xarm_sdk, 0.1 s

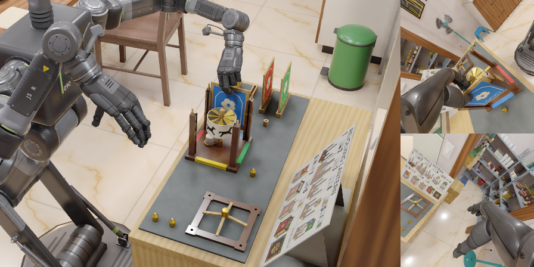R 415 -360 1366, 0 0 -100, 100 0 0, 96, tips 15 -12 123, 21 106 124, 4 106 125, -13 107 122, -28 104 102. L 466 293 1055, 24 -4 -97, 4 100 -3, 1, tips 15 -39 124, 24 -55 126, 6 -55 126, -10 -42 57, -22 -41 52. Base. Camera 867 -1164 2119, -25 73 -64, 94 35 3
right.set_servo_cartesian([415.5, -359.6, 1365.8, -179.9, 0.0, 90.0])
right.set_gripper_position(850)
right.move_thumb(14.9, -12.0, 123.1)
right.move_index(21.1, 105.6, 124.2)
right.move_middle(3.9, 106.3, 125.3)
right.move_ring(-12.5, 106.7, 121.6)
right.move_little(-28.2, 104.3, 102.2)
left.set_servo_cartesian([466.5, 292.8, 1055.1, -178.3, 14.2, 178.2])
left.set_gripper_position(11)
left.move_thumb(15.0, -38.7, 124.2)
left.move_index(23.6, -55.1, 125.5)
left.move_middle(6.1, -54.7, 125.9)
left.move_ring(-10.1, -42.0, 57.5)
left.move_little(-21.8, -41.3, 51.7)
base.move(0.0, 0.0, 0.0)

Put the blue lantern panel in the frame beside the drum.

right.set_servo_cartesian([415.6, -359.7, 1365.7, -179.9, 0.0, 90.0])
left.set_servo_cartesian([466.4, 293.8, 1029.0, -178.3, 14.3, 178.2])
left.set_gripper_position(0)
left.move_thumb(15.4, -46.1, 121.7)
left.move_index(23.5, -52.2, 124.3)
left.move_middle(6.5, -51.2, 123.6)
left.move_ring(-10.5, -41.4, 58.2)
left.move_little(-21.5, -41.3, 51.6)
base.move(0.1, 0.0, 0.0)
